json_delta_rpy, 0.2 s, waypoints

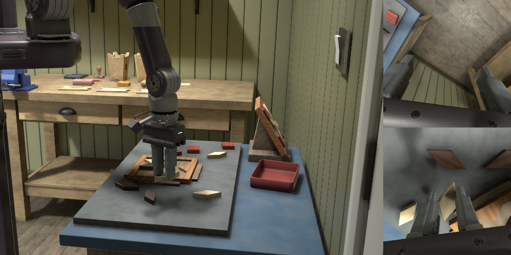R 293 -523 79, 1 -1 -100, -59 81 -1, 26. L 405 136 343, 0 1 -100, 0 100 1, 94. Base. Camera 14 -1547 488, 31 91 -27, 95 -32 1

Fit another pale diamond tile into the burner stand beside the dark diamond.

{"right": {"position": {"x": 3.9, "y": 48.7, "z": -0.1}, "rotation": {"roll": 0.5, "pitch": 0.2, "yaw": 8.0}, "grip": 0.24}, "left": {"position": {"x": -0.3, "y": 0.2, "z": 0.1}, "rotation": {"roll": -0.1, "pitch": 0.0, "yaw": 0.0}}, "base": {"forward": 0.1, "left": 0.2, "turn_left": 0.0}}
